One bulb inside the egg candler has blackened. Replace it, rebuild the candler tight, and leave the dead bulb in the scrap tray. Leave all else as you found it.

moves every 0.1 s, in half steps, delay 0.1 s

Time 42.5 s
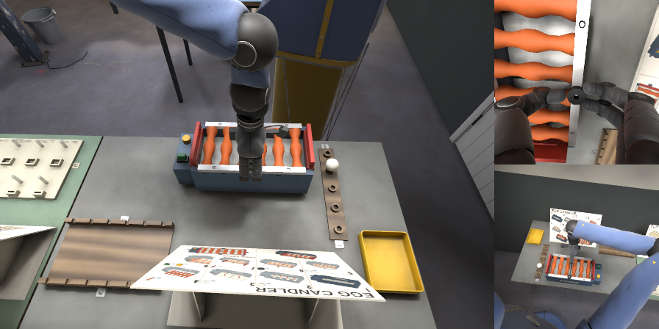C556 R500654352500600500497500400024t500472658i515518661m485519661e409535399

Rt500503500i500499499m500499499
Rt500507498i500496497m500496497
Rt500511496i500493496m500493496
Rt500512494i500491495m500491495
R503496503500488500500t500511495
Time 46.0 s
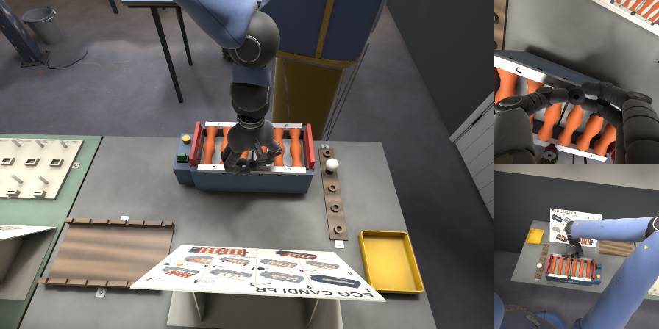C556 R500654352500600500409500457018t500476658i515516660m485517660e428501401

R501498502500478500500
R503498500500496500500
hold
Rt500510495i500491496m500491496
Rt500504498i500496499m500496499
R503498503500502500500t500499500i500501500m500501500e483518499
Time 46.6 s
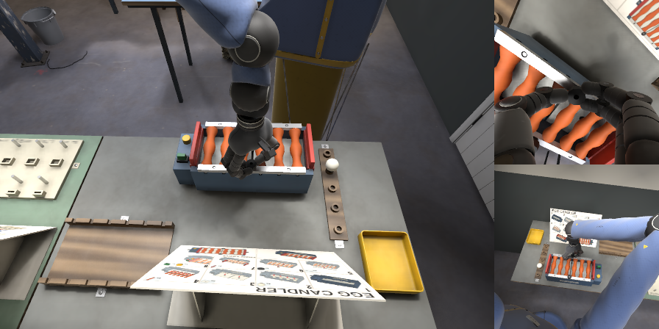C556 R500654352500600500414500449019t500475658i515517660m485517660e428501400

R503498503500504500500t500498500i500502500m500502500e476528497
R501498502500506500500t500497500i500503500m500503500e477528498
R504498502500512500500t500496500i500504500m500503500e483522499
R504498502500520500500t500493502i500510500m500509500
R504498502500546500500t500496500
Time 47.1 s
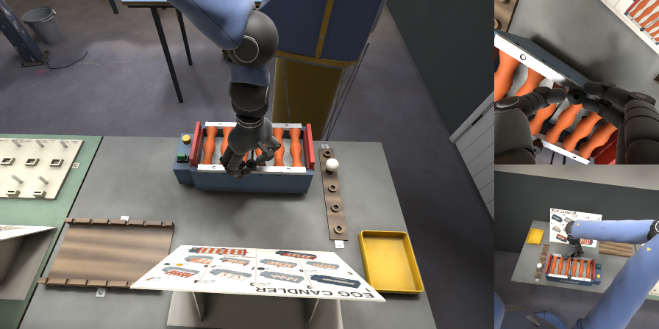C556 R500654352501600500408501462033t500469659i515525660m485524661e424506400

R503498500500576500500t500500499
R501498502500592500500t500502499i500502500e483526499
R501498502501594502500t500502500
R504498502500594503500
R504498502498594501500e487524498
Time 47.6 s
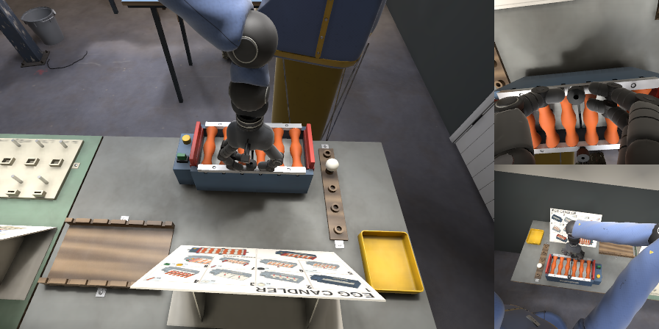C556 R500654352500600500411500546036t500470659i515528660m485528661e420512400

R504498502500594500500
R501498502500592500500
R501498502500592500500e486524499
R503498500500594500500
R504498502501594502500
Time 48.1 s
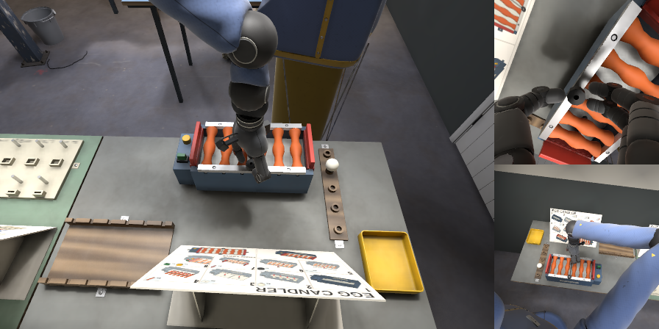C556 R500654352501600500473500596035t500470659i515528660m485528661e416518400

R504498502501594502500e492522497
R501498502500592500500
R503496500498590501500e492518499
R501498502501588502500e499504498
R504498502500588500500
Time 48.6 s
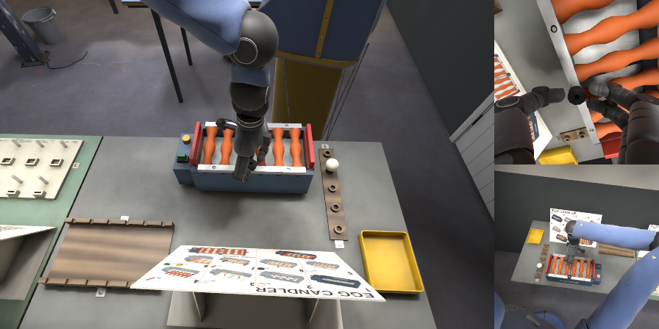C556 R500654352500600500564500577035t500470659i515528660m485528661e414522399

R504498502500590500500e490518501
R501500502500592500500
R503498500500594500500e492520499
R501498502501594502500
R503496503501592502500
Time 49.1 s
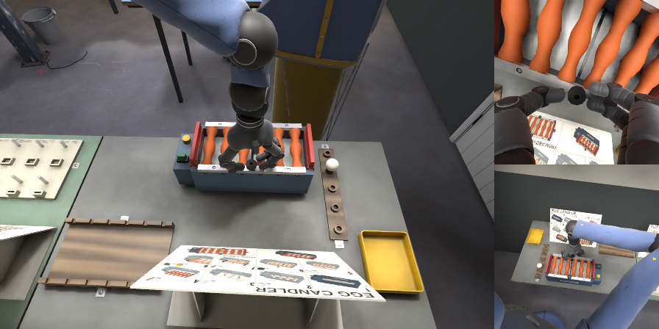C556 R500654352500600500600500499035t500470659i515528660m485528661e412527399

R504498502500592500500e490522501
R503498500500594500500
R503498500500594500500
R503498500500594500500e490520501
R501498502500594500500
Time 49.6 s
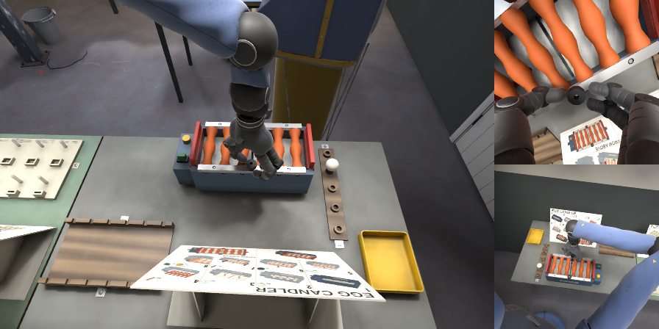C556 R500654352501600500568500426035t500470659i515528660m485528661e410532399

R503496500498594501500
R504498502501592502500e492520499
R503498503501586502500
R503498500500554500500
hold
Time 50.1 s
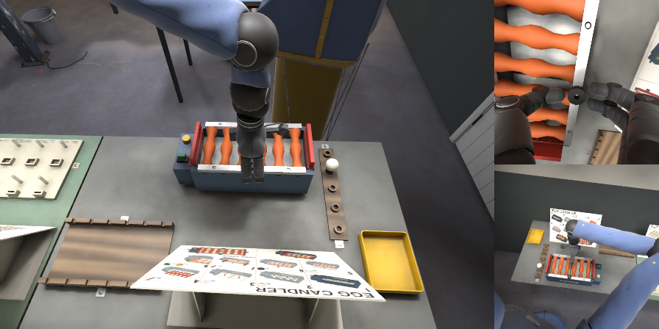C556 R500654352500600500497500400035t500470659i515528660m485528661e409537399

hold
hold
Rt500505500i500495500m500494500
hold
Rt500504500i500495500m500494500
Rt500498500i500495500m500494500
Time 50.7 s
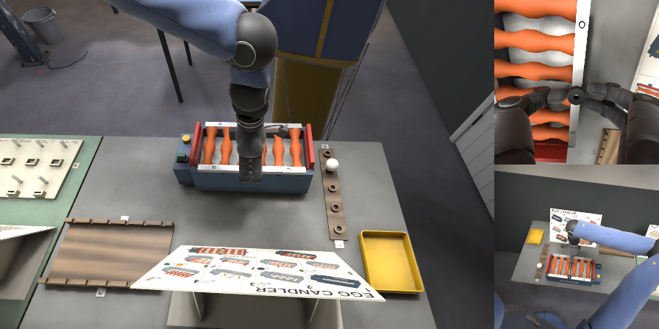C556 R500654352501600500497500400027t500474659i515524660m485523661e409537399

Ri500495500m500494500
Ri500495500m500494500
Ri500495500m500494500
Rt500502500i500499500m500499500
Rt500505499i500498499m500498498
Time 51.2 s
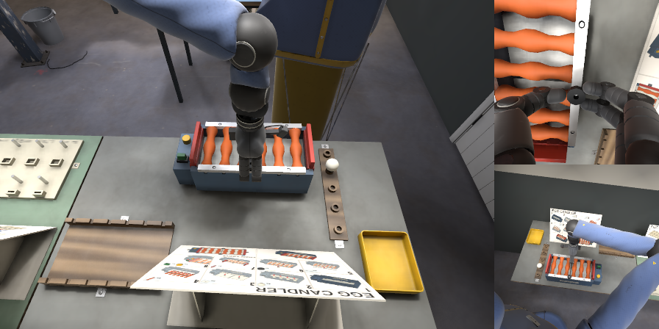C556 R500654352501600500497500400023t500472659i515518661m485516661e409537399

Rt500509497i500495497m500495496
Rt500512495i500491495m500491495
Rt500511495i500490495m500490495
R503496503498480501500t500512495i500489495m500488495
R504494502498442501500e506486500
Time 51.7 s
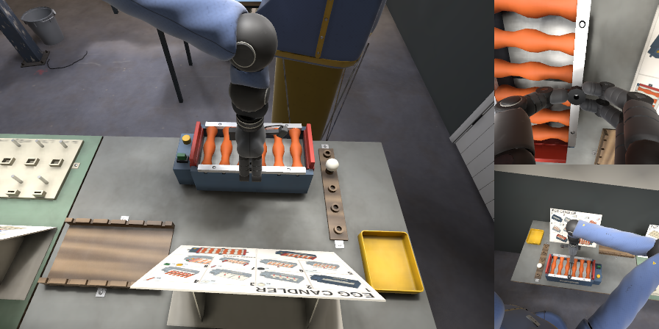C556 R500654352500600500503500400017t500477658i515517660m485516660e409537399

R504494502500414500500
R503494500500406500500e503482503
R501494502500406500500
R501494502500408500500e505480503
R501492502500408500500
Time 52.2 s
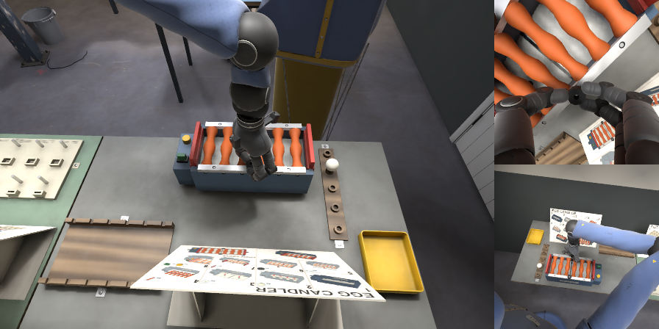C556 R500654352500600500578500437017t500477659i515516660m485515660e411531399

R501492502500406500500
R501492502500406500500e501484504
R503492500500406500500e505478503
R501492502500406500500e505478503
R501492502500408500500e505480503
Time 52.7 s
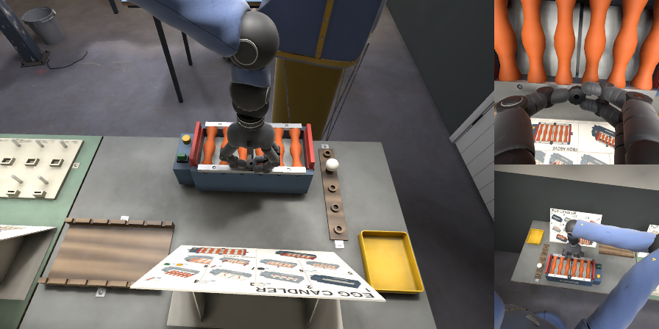C556 R500654352500600500597500523017t500477659i515517660m485516661e413525399

R501492502499408498500e502484506
R501492502499406498500e507482505
R501492502500406500500e505482503
R501492502500406500500e507482502
R503492500500408500500e510478502
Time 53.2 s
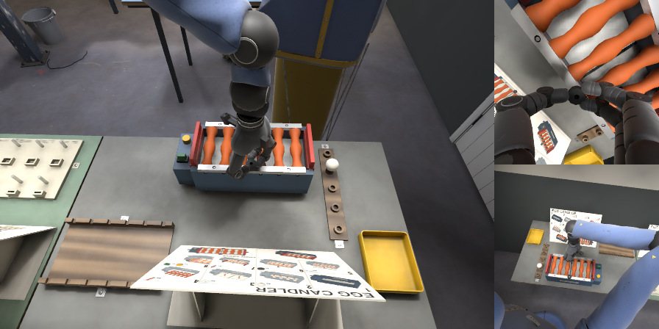C556 R500654352500600501543499590017t500477659i515516660m485516661e415520399

R501492502499408498500e507480505
R501492502499406498500e507482505
R501494502500406500500e508482503
R501494502500406500500
R503492500500406500500e508480503
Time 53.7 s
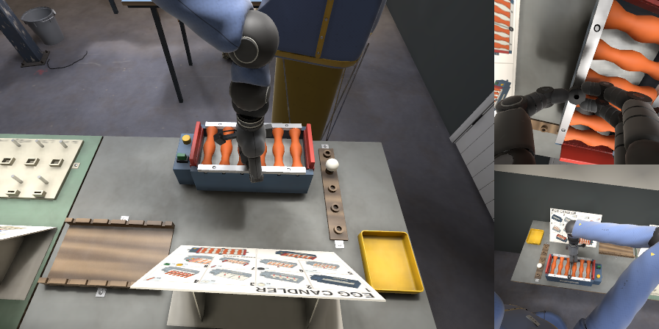C556 R500654352500600501456499590017t500477659i515516660m485515661e419514400

R501494502499408498500e511478504
R501494502499408498500
R501492502500406500500
R501494502500406500500t500512493i500491496e514480501
R504494502500406500500
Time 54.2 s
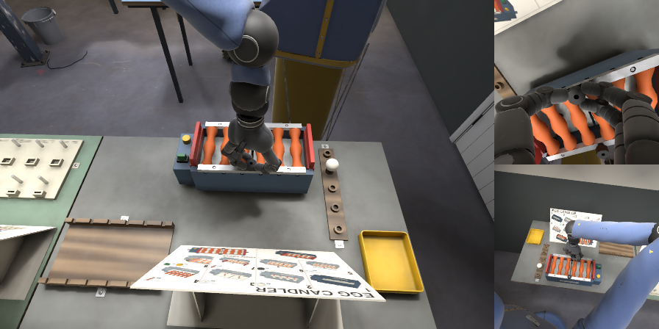C556 R500653352500600500405500531017t500477659i515516660m485515661e423507400

R504498502500406500500
R503498500500406500500e513480502
R501496502499416498500
R503496503500452500500
R501498502500486500500
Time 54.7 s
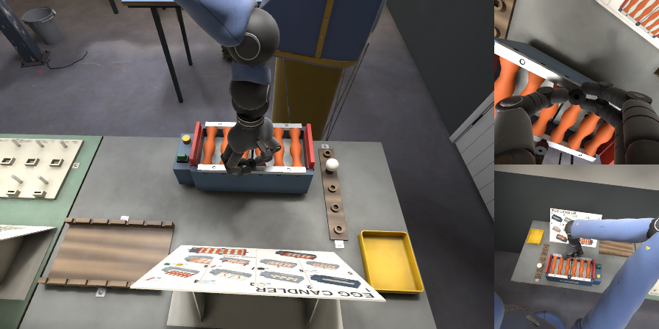C556 R500653352500600500414500449016t500477658i515516660m485515661e426502401

R503498500
R503498500500500500500
hold
hold
R504480502
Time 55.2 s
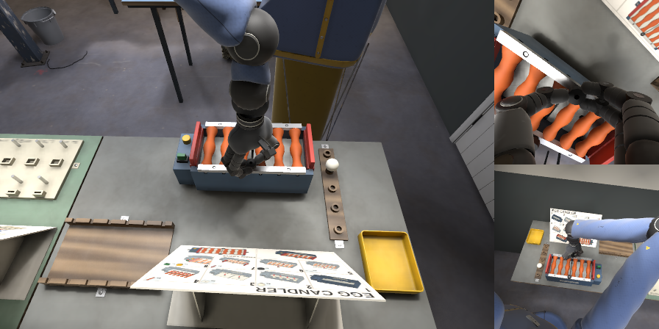C556 R500653352500600500414500448016t500477658i515516660m485515661e426502401

R504464499500504500500
R515462484500520500500e511484504
R529474467500538500500
R547492444501560502500
R555512432500574500500
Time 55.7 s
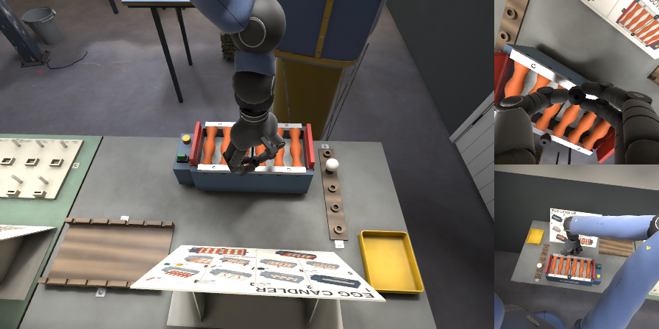C556 R504646346500600500405501468016t500477658i515516660m485515661e431501398

R544550446498558501500
R525586471498532501500e525572447
R511602491498514501500e516574454
R506600500e505572464
R503586503e501564473
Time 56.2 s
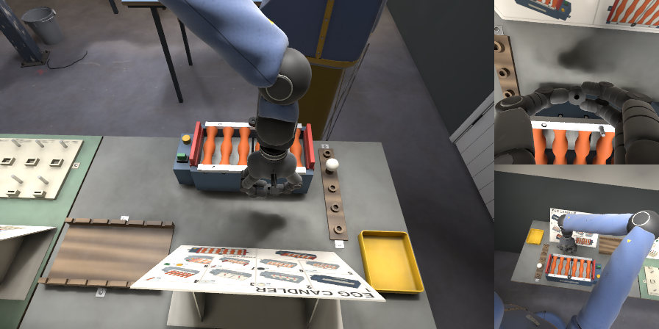C556 R512666336500600501400500505016t500477658i515516660m485515661e438519385

R503572503e500556479
R503558503e498548483
R501546502e500536487
R501534502e498528491
R501524502e498522494
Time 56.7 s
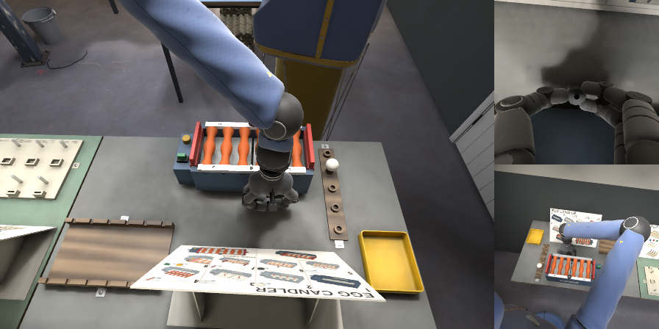C556 R512684336500600501400500505016t500477658i515516660m485515661e439530380

R501512502e497514497
Re499506498
hold
hold
Rt500508496i500493497m500491495
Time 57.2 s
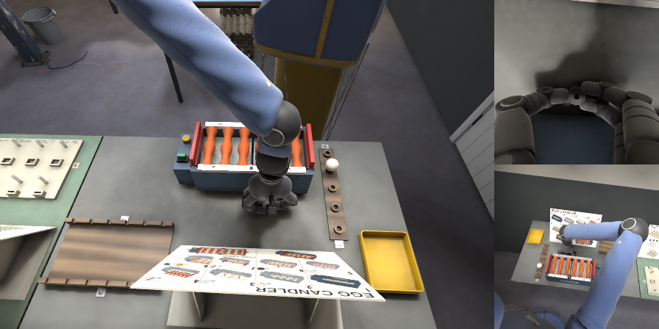C556 R512686336500600500400500505016t500477658i515516660m485515661e439532380

Rt500503499i500498499m500497499
Rt500499500i500501500m500501500
Rt500498500i500502500m500502500
Rt500497500i500503500m500503500
Rt500496500i500504500m500504500
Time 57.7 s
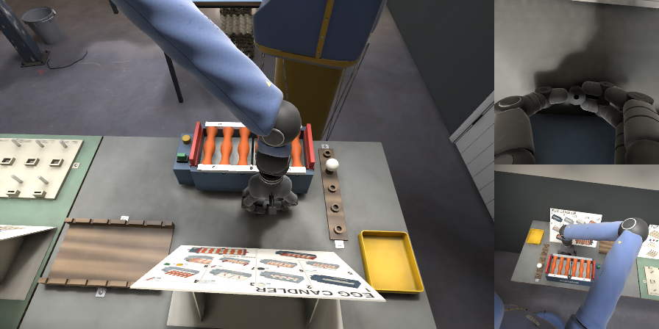C556 R512686336500600500400500505023t500473659i515519660m485518661e439532380

Rt500490500i500514500m500515499
Rt500493501i500512500m500513499
Rt500498500i500508500m500508499
Ri500502500
hold
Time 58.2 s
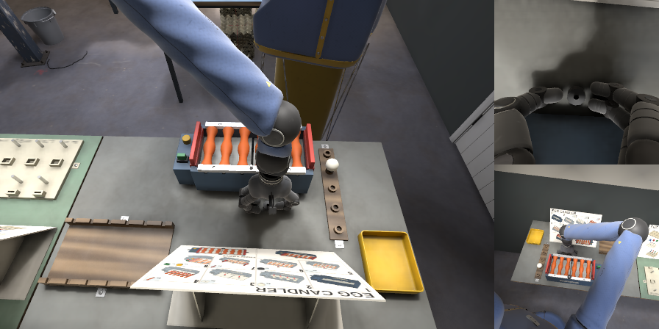C556 R512686336500600500400500505041t500468659i515531660m485531660e439532380

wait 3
R501494502
R501478502
R503456500
R503428500
R501406502500504500500e489440528
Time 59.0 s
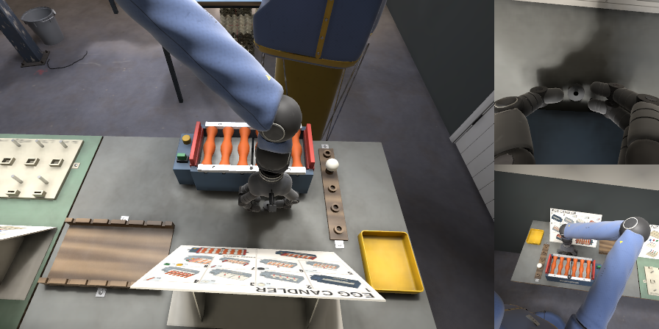C556 R512677336500600500400500505040t500468659i515531660m485531660e438525382

R503396503500526500500e485440532
R504398502500552500500e477462528
R503412500503574500500e469490522
R501430502503588500500
R500438500501594502500
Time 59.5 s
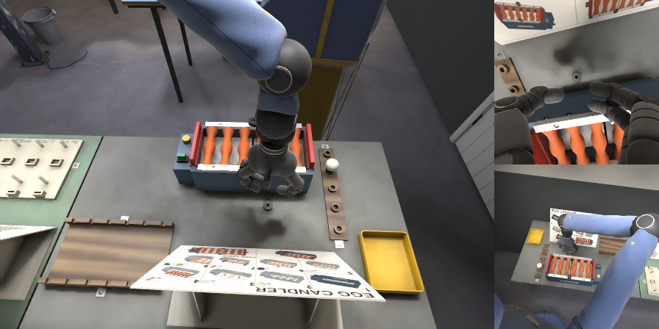C556 R512654336500600500412501547040t500468659i515531660m485531660e431516390

R504436502501594502500
R503446513500592500500e481496514
R500460524500590500500e476500515
R495474536501588502500e472510514
R494488548503588500500e468518515
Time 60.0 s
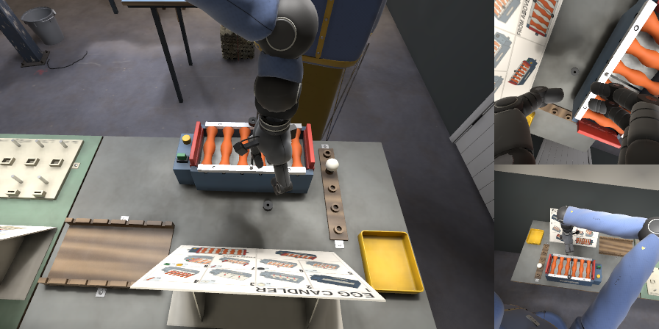C556 R511640340500600499481501598040t500468659i515531660m485531660e425515395

R493498553502586499500e465520517
R492500558501586502500e466518516
R491500560501586502500e466520516
R494500558500584500500e466520516
R493500556503582500500e468518517
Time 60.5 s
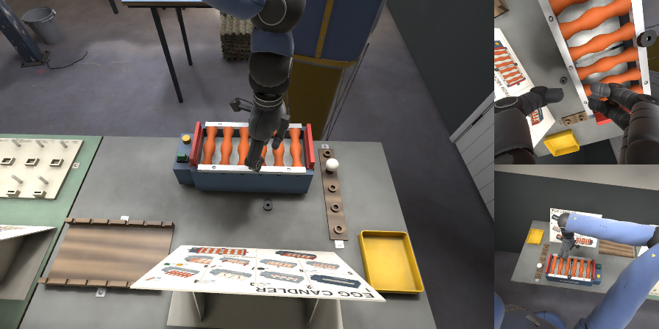C556 R508639356500600499566501575040t500468659i515531660m485531660e415519400

R493498556503582500500e470516518
R493500556501582502500e472516516
R493500556501582502500e472514516
R492500558502582499500e471512522
R492498558502582499500e477496525
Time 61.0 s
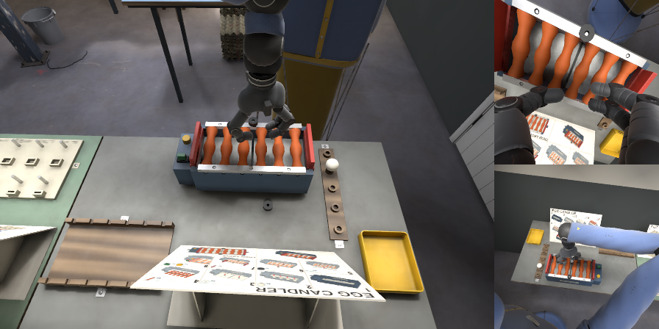C556 R506640370500600499599500513040t500468659i515531660m485531660e408522405

R493498556500582500500e480492523
R493500556501582502500e477502520
R493500556503582500500e476506521
R493502553502582499500e477504522
R493504551500582500500e480500520
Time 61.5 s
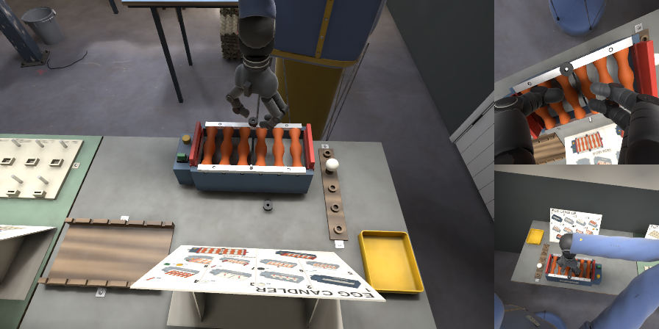C556 R503640386500600500579500439040t500468659i515531660m485531660e404520410

R497518537501582502500e495484510
R500534518503576500500e502498499
R502548509502554499500e499526490
R503552503500530500500e494542484
R501540502500512500500e494540487
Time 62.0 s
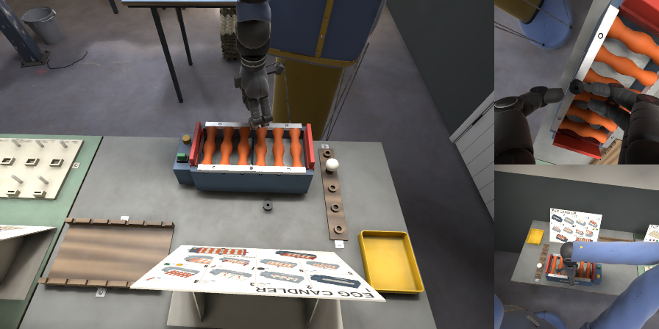C556 R502651392500600500524500403040t500468659i515531660m485531660e405523408

R501526502e493528495
R501512502
R504502502
R504498502
R503500500
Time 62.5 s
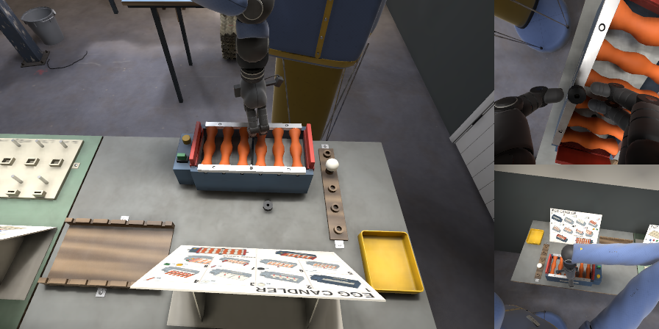C556 R502655392500600500523500403040t500468659i515531660m485531660e405526406

hold
hold
hold
Rt500506500i500495500m500495500
hold
Ri500495500m500495500
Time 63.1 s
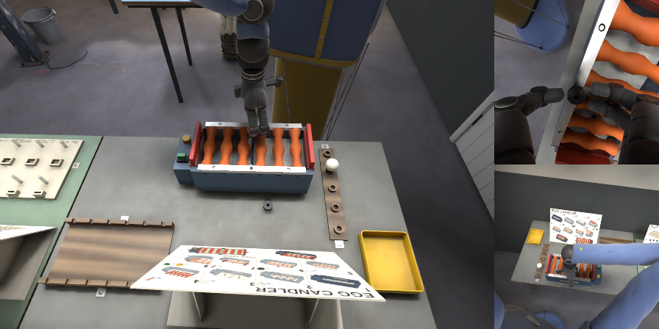C556 R502655392500600500523500403033t500472659i515527660m485527660e405527406

Rt500502500i500495500m500495500
Rt500502500i500495500m500495500
Rt500502500i500495500m500495500
Rt500503500i500495500m500495500
Rt500499500i500495500m500495500
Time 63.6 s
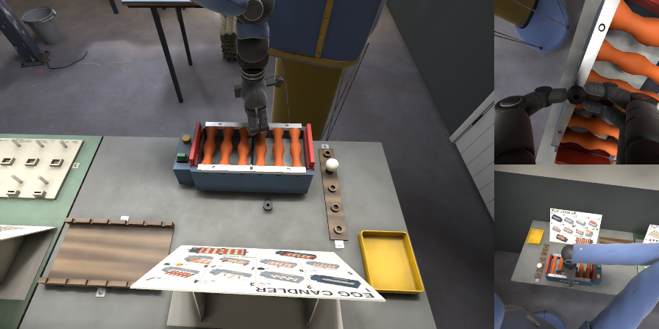C556 R502655392500600500523500403023t500475659i515520660m485520660e405527406

Ri500495500m500495500
Ri500500499m500495500
Rt500499500m500495500
R503498503t500504499i500497499m500499499
Rt500508497i500493497m500496497
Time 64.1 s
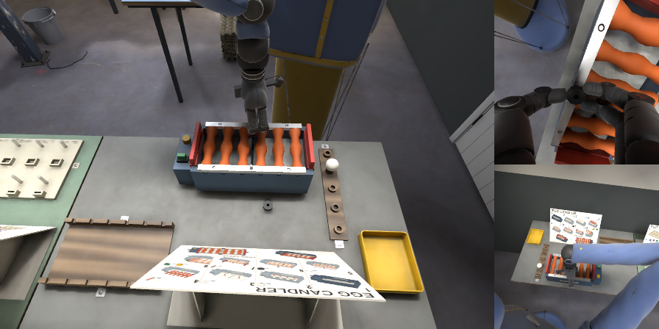C556 R502655392500600500523500403020t500475659i515518660m485516660e405526406

Rt500511496i500491497m500494496
R503498503500480500500t500509496m500493496
R504496502500442500500i500491497m500492497
R503496500500416500500e498496504
R503498500500408500500t500509496i500491496m500492496
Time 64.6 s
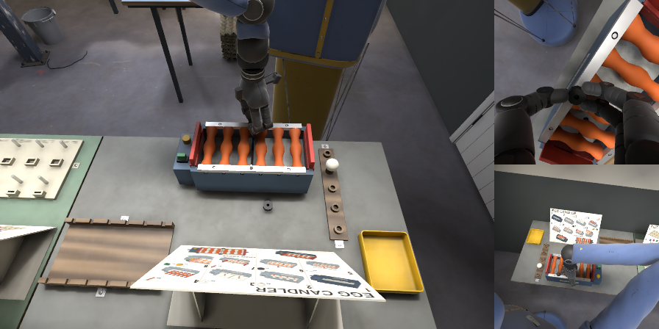C556 R502655392500600500558500418017t500477658i515517660m485515660e405526406

R504498502498406501500t500511494i500490495m500491495
R503498503500406500500t500512494i500489495m500490495e495500504
R501498502500406500500
R504498502500406500500
R503498503500408500500e498498504
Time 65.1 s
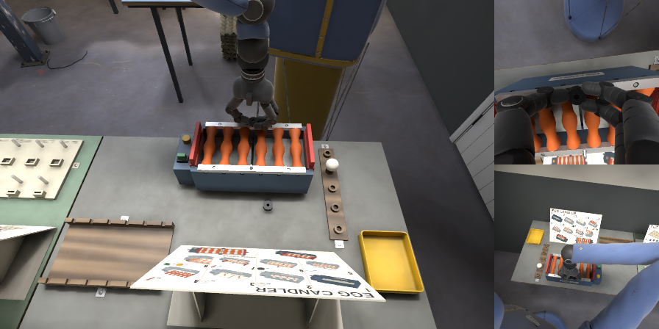C556 R502655392501600500600499504016t500477658i515516660m485515660e405526406

R501498502500408500500
R501498502498406501500
R501498502498406501500e498498504
R501498502500408500500
R501498502500408500500e497498505
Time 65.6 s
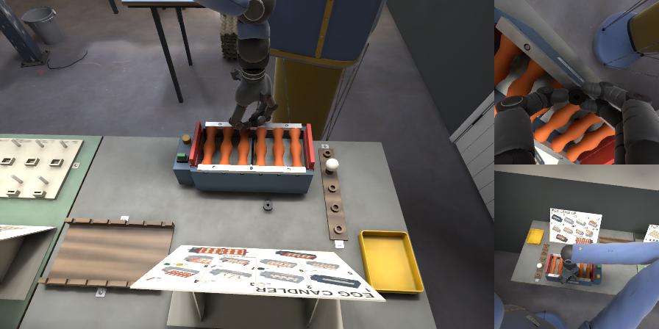C556 R502655392500600500560500580016t500477658i515516660m485515660e406525406

R501498502500406500500
R501498502500406500500
R501498502500408500500e494500505
R501498502500408500500
R501498502500406500500e494500505
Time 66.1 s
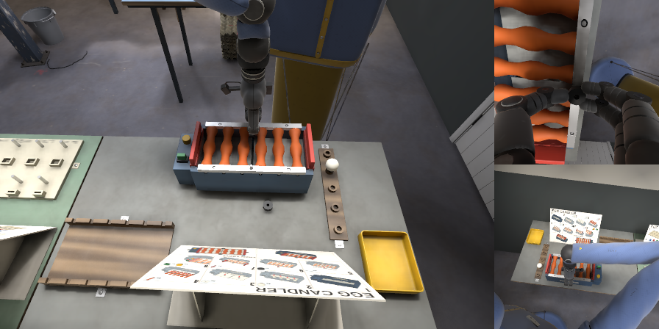C556 R502655392500600501483499599016t500477658i515516660m485515660e406524406

R500498500500406500500
R501498502500406500500e494500505
R503498500499408498500
R502500499499408498500e495500507
R500498500500406500500
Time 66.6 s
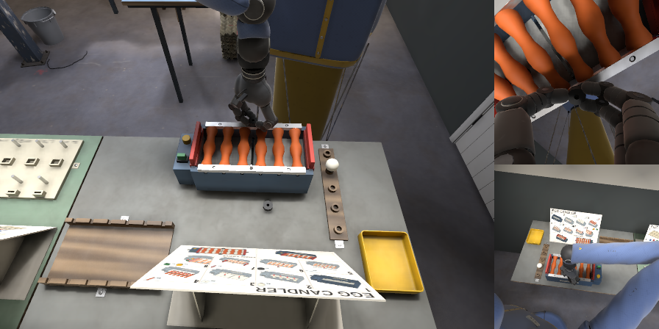C556 R502655392500600500408500540016t500477658i515516660m485515660e406523406

R503498500500406500500
R503500500500408500500e494500505
R503500500500408500500
R503498500500406500500
R503498500500406500500e494500505
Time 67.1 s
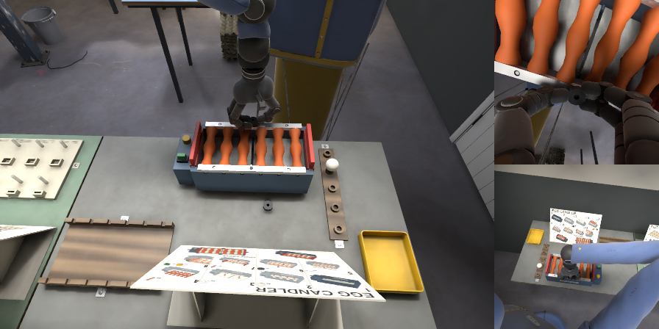C556 R502655392500600500408500461016t500477658i515516660m485515660e407522406

R503500500500416500500
R503500500500452500500
R503498500500486500500i500489494m500491496
R503500500500498500500
hold
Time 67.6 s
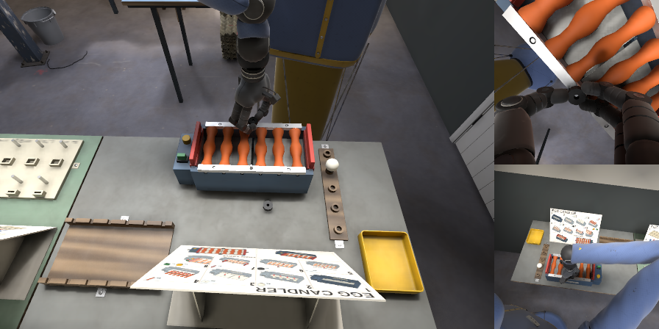C556 R502655392500600500430500428016t500477658i515516660m485515660e407522406

Rt500510495i500490495m500492497
Rt500508497i500493497m500494498
R503498500500502500500t500502499i500498499m500498499
R503498500500504500500t500499500i500501500m500501500
R503500500500506500500t500498500i500502500m500502500
R503500500500508500500t500497500i500503500m500503500
R504500502500514500500t500496500i500505500m500505500
